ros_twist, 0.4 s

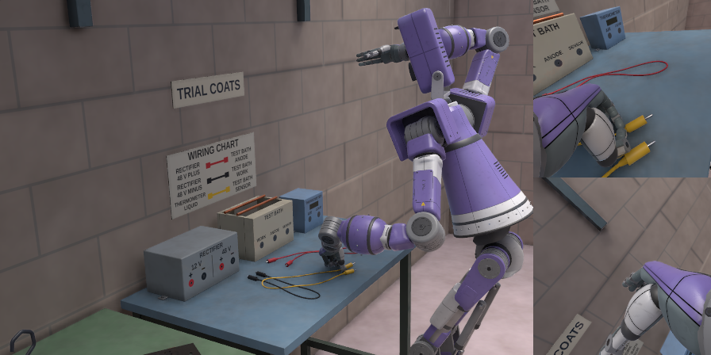R 389 -89 681, 77 61 -16, 61 -79 -6, 96, tips 15 -12 123, 21 106 124, 4 106 125, -13 107 122. L 298 282 1, -21 -26 -94, -81 58 2, 0, tips 18 -39 106, 20 -50 106, 6 -43 72, -10 -40 63. Base. Camera -605 1983 784, 56 -80 -23, -83 -56 -5

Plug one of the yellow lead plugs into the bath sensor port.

right_twist: {linear: {x: 0.000, y: 0.000, z: 0.000}, angular: {x: 0.00, y: 0.00, z: 0.00}}
right_gripper: {position: 0.096}
right_thumb: {thumb_x: 0.000, thumb_y: 0.000, thumb_z: 0.000}
right_index: {index_x: 0.000, index_y: 0.000, index_z: 0.000}
right_middle: {middle_x: 0.000, middle_y: 0.000, middle_z: 0.000}
right_ring: {ring_x: 0.000, ring_y: 0.000, ring_z: 0.000}
left_twist: {linear: {x: -0.034, y: -0.049, z: 0.017}, angular: {x: 0.00, y: 0.00, z: 0.00}}
left_gripper: {position: 0.000}
left_thumb: {thumb_x: 0.000, thumb_y: -0.004, thumb_z: -0.002}
left_index: {index_x: 0.001, index_y: 0.005, index_z: -0.002}
left_middle: {middle_x: 0.000, middle_y: 0.000, middle_z: -0.004}
left_ring: {ring_x: 0.000, ring_y: -0.001, ring_z: -0.003}
cmd_vel: {linear: {x: 0.000, y: 0.000}, angular: {z: 0.000}}
